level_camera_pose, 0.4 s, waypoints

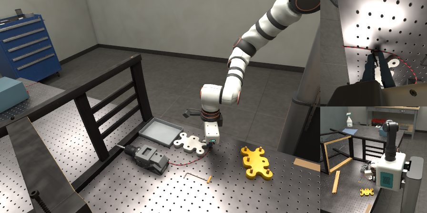R 136 594 610, 0 100 0, -10 0 -99, 13. Camera 627, -5 56 82, 100 10 0
R534648402500600500490500401013

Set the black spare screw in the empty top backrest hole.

R535648403456590504490500400013
